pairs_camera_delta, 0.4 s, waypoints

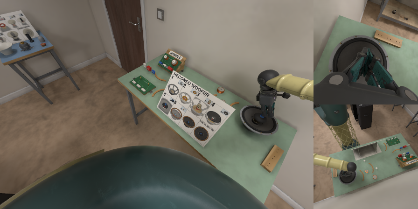R 651 56 769, 36 82 44, -73 54 -42, 1. Base. Camera 806, 0 -60 -80

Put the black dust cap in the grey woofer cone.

position x=+0 y=+13 z=+19 rotation rx=+0.1 ry=+0.2 rz=-0.3 grip=-1 | base forward=+0 left=+0 turn_left=+0.0
